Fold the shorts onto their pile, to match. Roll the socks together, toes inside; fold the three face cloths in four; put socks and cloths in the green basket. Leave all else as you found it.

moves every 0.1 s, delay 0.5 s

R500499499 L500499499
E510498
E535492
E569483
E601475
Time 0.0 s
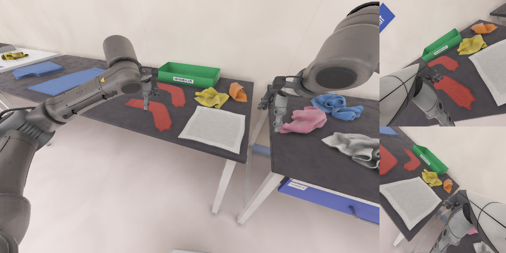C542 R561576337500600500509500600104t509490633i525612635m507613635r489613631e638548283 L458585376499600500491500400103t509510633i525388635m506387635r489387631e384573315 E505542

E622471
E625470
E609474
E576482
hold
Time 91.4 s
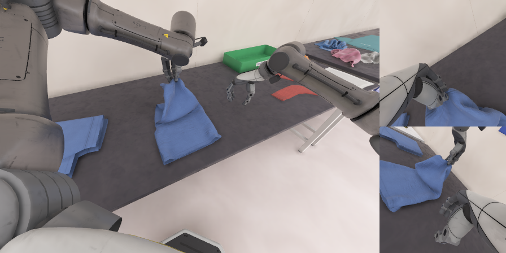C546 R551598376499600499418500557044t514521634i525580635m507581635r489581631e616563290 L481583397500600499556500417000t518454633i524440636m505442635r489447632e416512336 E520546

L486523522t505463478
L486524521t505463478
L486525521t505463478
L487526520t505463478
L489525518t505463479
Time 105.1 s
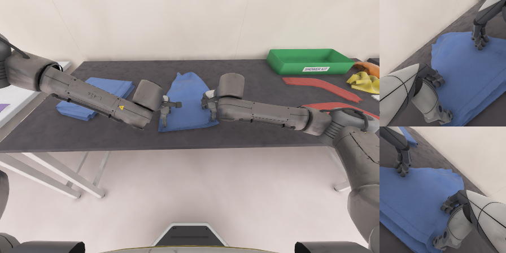C549 R520620370500600501472499596069t512508634i525594635m507594635r489594631e609582312 L472620362500600501501501400069t512492634i524406636m506406635r489406632e392534317 E500549

R500503499t500501500 Lt500499501m500500501
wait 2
Lm500499501
Lt500498500i500502500m500501500r500503500
Lt500491499i500506500m500503500r500506500
Rt501503500i500499499m500497500r500497500 L500504499t501479498i499512499m500506499
R499504500t501505500i500497499m500495500r500495500 L500504500t502464494i499521498m500511499r500505500
R499504501r500495500 L500504501t504458488i498527495m500516497r500506500
R499503501t501505500i500494500m500495500r500495500 L500503501t503465487i499526494m500518497r500508500
R499503501t501505500i500494500m500495500r500495500 L500503500t501477490i499522494m500517498r500510500
R499503501t501505500i500494500r500495500 L500502500t499487495i499517496m500513499r500511500
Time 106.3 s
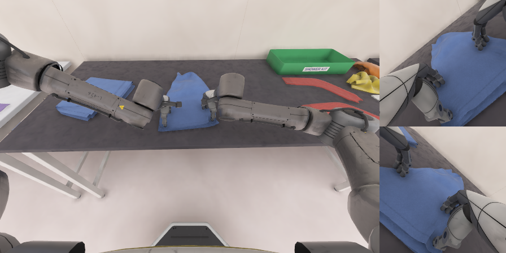C549 R520620370500600501472499596069t512508634i525593636m507594635r489594631e609582312 L472620362500600501501501400065t512489634i525408635m506408635r489410632e392534317 E500549

R500503501t501505500i500495500m500496500r500495500 L500503500t500486495i499517496m499512499r500511500
R500503501t501505500i500495500m500496500r500495500 L499504501t500483493i498519495m499512498r500510500
R500503502t501505500i500495500m500496500r500495500 L499504501t501481491i498520493m499512497r500508499
R500504502t501505500i500495500m500496500r500495500 L499505501t501479490i498521492m500513496r500507499
R500504502t501505500m500496500r500495500 L499505501t501478489i499521492r500505500
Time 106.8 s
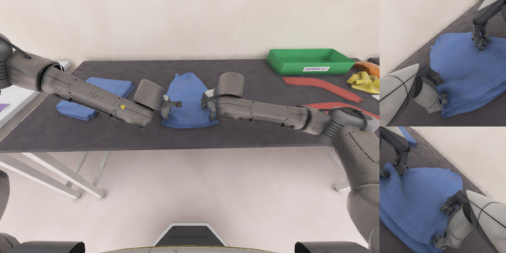C549 R519620371500600501472499596062t512510634i525588635m507588635r489587631e609582312 L472621363500600500501500400005t519450626i524431632m507427632r489419632e392534317 E500549

R500504502t501506500i500495500m500496501r500495500 L499504501t502478489i499521492m500512496r500504500
R499504502m500496501r500495500 L499505502t502477488i498522491m500512496r500504500
Rt501506500i500496500m500496500r500495500 L499505502t502476488i498523491m500513496
R500504501t501506500i500496500m500496500r500495500 L499504502t502475487r500503499
R500504502i500496500m500496500r500495500 L499504502t502475487r500503499
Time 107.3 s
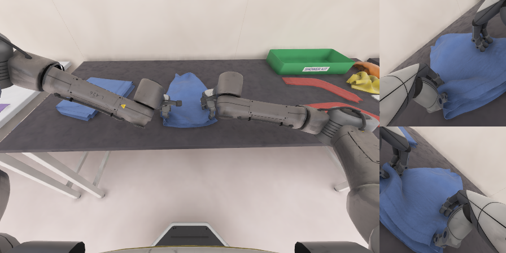C549 R519620372500600501472499596053t512513634i525582635m507583634r489579631e608582313 L472620364500600501501501400002t519452628i523434634m506433634r489434631e392534318 E500549

R500504502t501506500i500496500r500495500 L499505502t503474486i496523490m499513494r500504499
R500505502t501506500i500496500m500496500r500495500 L499504502t503473486m499514494
R500505502i500496500r500494500 L499504502t503473486
R500504502t501506500i500496500m500496501r500494500 L499504502t503472486i491521491r500504499
Rt501506500i500496500m500496501r500494500 L499504502t503471485m499515494
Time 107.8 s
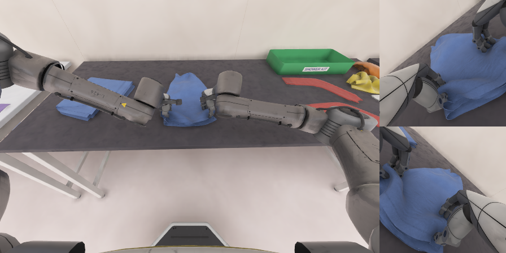C549 R519620373500600501472499596043t513517634i525576635m507577635r489572631e607582314 L472620366500600501501501400001t518453629i527435635m507435635r489437632e392534318 E500549

R500505501t501506500i500496500r500494499 L499504502t503471485
R500505501t501506500i500496500m500495500r500494499 L499504502t503471485i492523490r500504499
R500505502t501507500i500496500m500495500r500494500 L499505503t503471485m500515494
R500505502t501507500i500495500m500495500r500495500 Lt503470485
R500505502t501507500i500496500m500495500r500495500 L499504502t503469484m500516493r500504499
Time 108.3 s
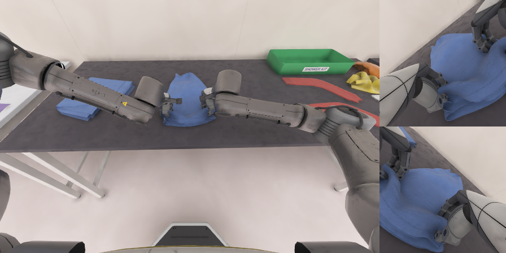C549 R518620375500600500472500596033t514521634i525571635m507571635r489564632e607581314 L472620367500600500501500400002t518454630i530437635m507434635r489438632e393534318 E500549

Rt501508500i500495500m500495500r500494499 Lt504469484
Rt501503499i500495500m500495500 L499505501t504468484
Ri500495500m500495500 Lt504468484r500504499
Ri500495500m500495500r500498500 Lt504468484
Ri500495500m500495500 L500504500t504468483m499517493r500505499
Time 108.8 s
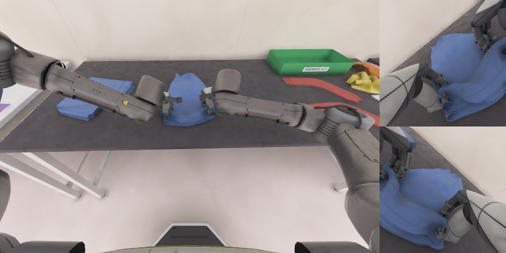C549 R518620376500600500472500596022t515526635i525565635m507565635r489557632e606581315 L472620368500600500501500400001t518455631i533439635m507435636r489439632e393534318 E500549

Ri500494500m499494500 Lt504468482i488521490
Ri500494499m499499499 Lt504468482
Rt501509499i499496499m499497499 Lt504468483i488521491
Rt503526493i497489494m500493496 Lt504467483m498518492
Rt505541485i495481490m499488495 Lt504467483i489523490
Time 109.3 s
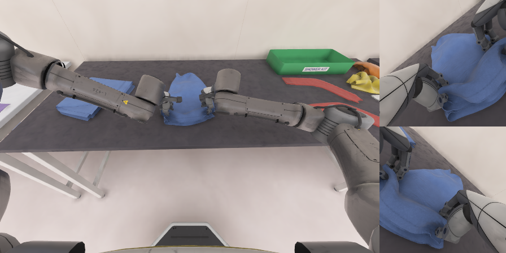C549 R518620376500600501472499596015t515527634i525558636m507559636r489552631e606581315 L472620368500600500501500400001t518454631i533439635m507434636r488440633e393534318 E500549

Rt506544480i494477488m499486493 Lt504468482i497527487
R501502499t505540481 L498502500t504468482i497528487
R501496501499501500500t505540481i494476488m500486493 L498495501t504467482r501503499
R502488502t505540480i493475487m501485493 L498487503t504467482
R502478502500502500500t505541480 L499478504500501501500t504467482
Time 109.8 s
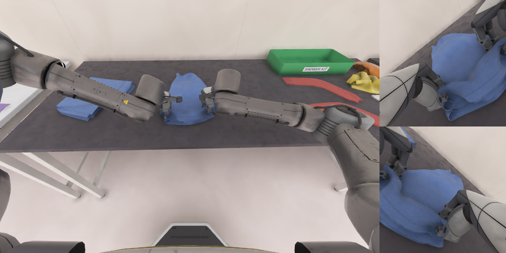C549 R518620376500600501472499596006t516532634i525554635m507556635r489551631e606581315 L472620368500600500501500400001t518454631i523435636m506437636r488442633e393534318 E500549

R502471502500502500500t505541480m502484493 L499472504500502500500t504467482m500517492
R502469502500502500500t505542480i492475487m500483492 L499470504500502500500t504467482
R502471502500502500500t506542479 L499472505500502500500t504467482r500503499e500480494
R502474503500502500500t506543479m499483491 L499474505t504467481
R502478502t506544479 L499478504500501501500t504467481
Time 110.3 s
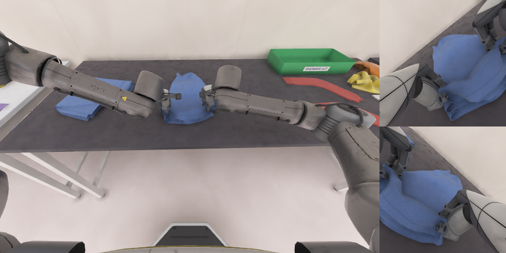C549 R518617376500600500473500596002t516536633i525553635m504555636r489552632e606580314 L472616369500600500501500400001t518454631i526436636m505436637r489442633e393532316 E500549

R501483501499501500500t506544479 L499483503t504467481
R501488501t506544478 L499489502t504467481
Rt506544478 L499495500t504467481
Rt506544478 Lt504467481
Rt506544478 Lt504467481
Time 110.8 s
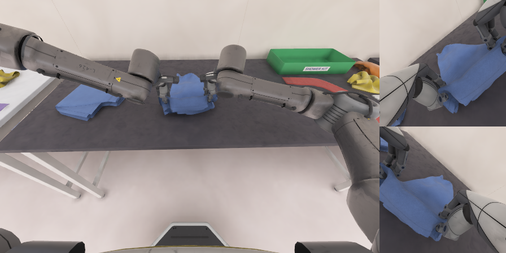C549 R519604378500600500477500597002t516535634i526552635m505555637r489552632e605572317 L471604371500600499498499400001t518454632i526436636m505436637r489442633e392522313 E500549

Rt506544478 Lt504467481
Rt506544478 Lt504467481
Rt506544478 Lt504467481
Rt506544478 Lt504467481
Rt506544478 Lt504467481
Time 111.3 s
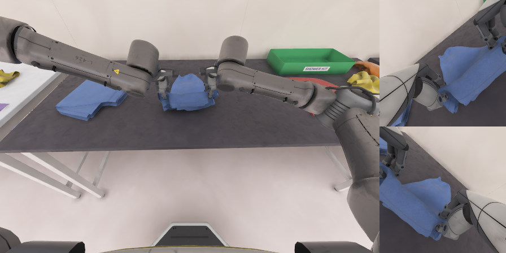C549 R519599378500600499478501597002t516535634i526553635m507555637r489553632e605569318 L471599372500600499498499400001t518454632i526436636m505436637r489442633e392519312 E500549

R500495498t506544478 L500496499500501500500t504467481
R500485498501501500500t506544478 L500486499t504467481
R501473498t506544478 L499473498501501500500t504467481
R501462496500501500500t506544478e498476505 L499463497501501500500t504467481e499479490
R500457494500501500500t506544478e497472505 L500458496500502500500t504467481e500475488
R500455493500502500500t506544478 L500456496500502500500t504467481e500476487
R501455492501502500500t506544478 L500456496t504467481e500478487
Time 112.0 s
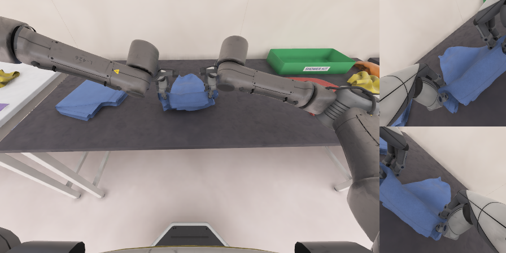C549 R519599378500600499478501597002t516535634i526553635m507555637r489553632e605569318 L471599372500600499497499400001t518454632i526436636m505436637r489442633e392519312 E500549

R501456491501502499500t506544478 L499457495500501500500t504467481
R500457489t506544478 L500458494500502501500t504467481
R500458489500501500500t506544478 L500459494t504467481
R500458488500502500500t506544478 L499459494500502500500t504467481
R501460488t506544478 L500460492t504467481e501483488
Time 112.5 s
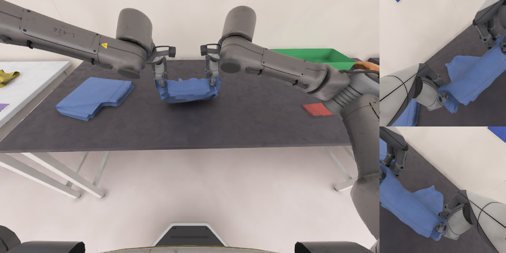C549 R519581377500600500480500598002t516535634i526553635m507555637r489553632e604558320 L471581372500600500494500400001t518454632i526436636m505436637r489442633e390509306 E500549

R500461486500501500500t506544478e497471498 L500461491501501500500t504467481e502483488
R501461484t506544478e501463493 L500461488t504467481e502484488
R501461482t506544478e501463492 L500461485500501501500t504467481e501486488
R500461479t506544478e501464490 L500462482t504467481e501486487
R501463477500501500500t506544478e502463488 L500463479t504467481e500486486
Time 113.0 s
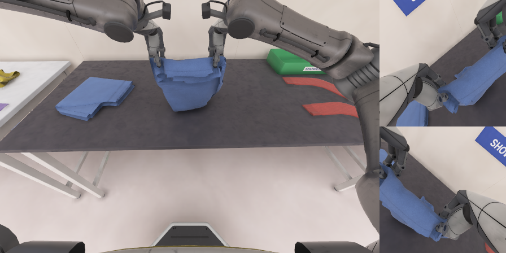C549 R519561372500600501483499599002t516535634i526553635m507555637r489553632e602545321 L471561369500600500492500400001t518454632i526436636m505436637r489443633e390499299 E500549

R501463475t506544478e503460484 L500464476t504467481e499487485
R501463473t506544478e503461483 L500464473t504467481r500503499e499487484
R501464471t506544478e501467484 L500465471t504467481e499487483
R501466470t506544478e501467482 L500466470500501500500t504467481
R501469471t506544478e501469481 L500470471t504467481
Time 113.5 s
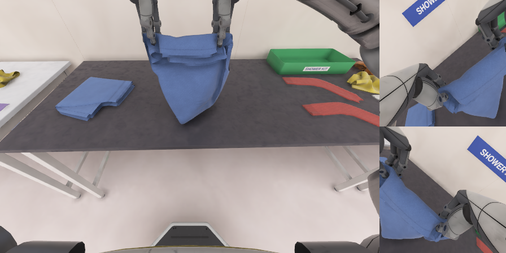C549 R519540364500600501485499599002t516535634i526553635m507555637r489553632e602527318 L471539363500600501490501401001t518454632i526436636m505436637r489443633e390490292 E500549

R500473474t506544478e500475484 L500474474t504467481
R501480480t506544478e500479485 L499480480t504467481
R501487487t506544478e501483487 L500487487t504467481
R501493494t506544478 L500494493t504467481
R501498498499500500500t506544478 L500498498t504467481
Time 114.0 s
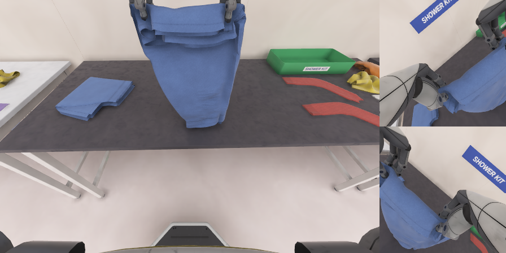C549 R520522350500600501486499599002t516535634i526553635m507555637r489553632e604508309 L471522350500600501490501401001t518454632i526436636m505436637r489443633e388483282 E500549

Rt506544478 Lt504467481
Rt506544478 Lt504467481
Rt506544478 Lt504467481
Rt506544478 Lt504467481
R500499499t506544478 Lt504467481
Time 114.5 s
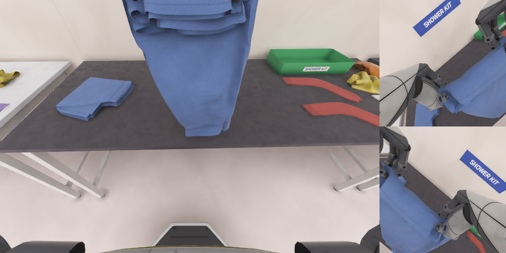C549 R520513342500600501486499599002t516535634i526553635m507555637r489553632e605497301 L471513341501600501489501401001t518454632i526436636m505436637r489443633e388480277 E500549

Rt506544478 Lt504467481
Rt506544478 Lt504467481
Rt506544478 Lt504467481
Rt506544478 Lt504467481
Rt506544478 Lt504467481
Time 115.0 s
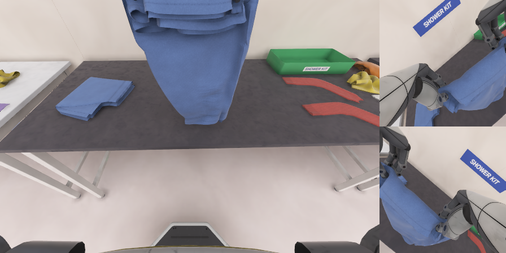C549 R520513342500600500486500599002t516535634i526553635m507555637r489553632e605497301 L471513341501600501489501401001t518454632i526436636m505436637r489443633e388480277 E500549

Rt506544478 Lt504467481
Rt506544478 Lt504467481
Rt506544478 Lt504467481
Rt506544478 Lt504467481
Rt506544478 Lt504467481
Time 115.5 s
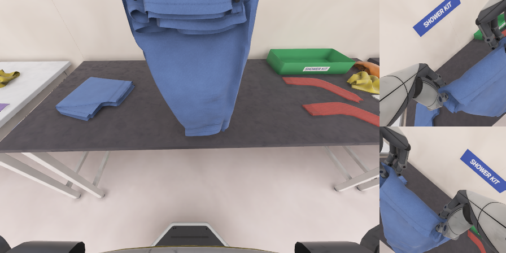C549 R520513341500600500486500599002t516535634i526553635m507555637r489553632e605497301 L471513341501600501489501401001t518454632i526436636m505436637r489443633e388480277 E500549

Rt506544478 Lt504467481
Rt506544478 Lt504467481
Rt506544478 Lt504467481
Rt506544478 Lt504467481
Rt506544478 Lt504467481
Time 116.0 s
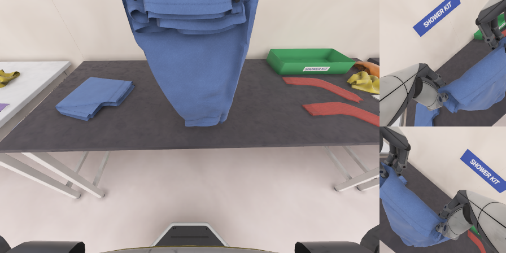C549 R520513341500600500486500599002t516535634i526553635m507555637r489553632e605497301 L471513341501600501489501401001t518454632i526436636m505436637r489443633e388480277 E500549

Rt506544478 Lt504467481
Rt506544478 Lt504467481
Rt506544478 Lt504467481
Rt506544478 Lt504467481
Rt506544478 Lt504467481
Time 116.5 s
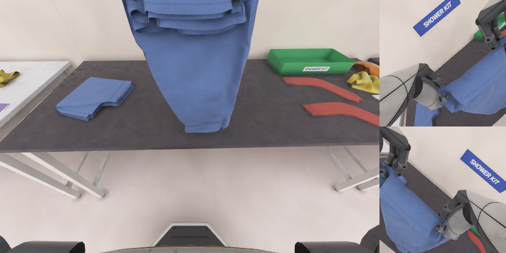C549 R520513341500600500486500599002t516535634i526553635m507555637r489553632e605497301 L471513341501600501489501401001t518454632i526436636m505436637r489443633e388480277 E500549

Rt506544478 Lt504467481
Rt506544478 Lt504467481
Rt506544478 Lt504467481
Rt506544478 Lt504467481
Rt506544478 Lt504467481
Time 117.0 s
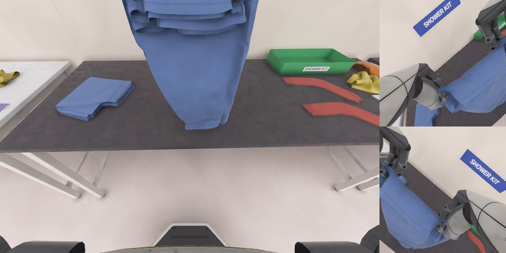C549 R520513341500600500486500599002t516535634i526553635m507555637r489553632e605497301 L471513341501600501489501401001t518454632i526436636m505436637r489443633e388480277 E500549

Rt506544478 Lt504467481
Rt506544478 Lt504467481
Rt506544478 Lt504467481
Rt506544478 Lt504467481
Rt506544478 Lt504467481
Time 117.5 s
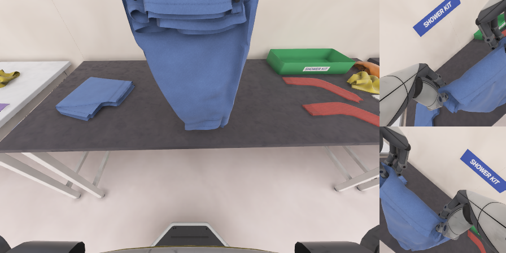C549 R520513341500600500486500599002t516535634i526553635m507555637r489553632e605497301 L471513341501600501489501401001t518454632i526436636m505436637r489443633e388480277 E500549

Rt506544478 Lt504467481
R500500501t506544478 L499500500t504467481
R500502506t506544478 L499503506t504467481
R500506513t506544478 L500507513500500501500t504467481
R500511520t506544478 L500512520499500501500t504467481
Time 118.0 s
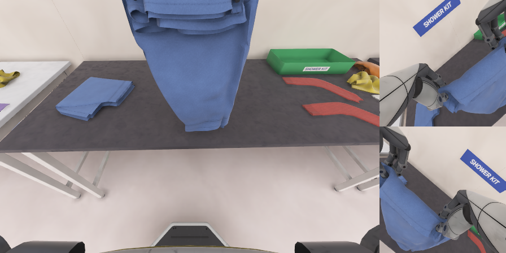C549 R520513341500600500486500599002t516535634i526553635m507555637r489553632e605497301 L471513341501600501489501401001t518454632i526436636m505436637r489443633e388480277 E500549

R501514525t506544478 L500515524t504467481
R501516526t506544478 L500516524t504467481
R501516524t506544478 L499517523t504467481
R500517522t506544478 L499518523t504467481
R500518523t506544478 L499518523t504467481
